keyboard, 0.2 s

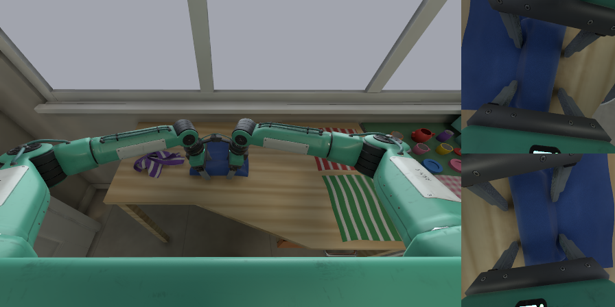R -5 637 424, -25 97 0, -1 0 100, 87. L -93 636 420, 26 96 -1, 1 -1 -100, 86. Base. Head 0 52. Camera 1396, 0 79 61, 100 0 0

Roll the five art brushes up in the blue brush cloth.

R> f1 s2 x3 L> s3 x3
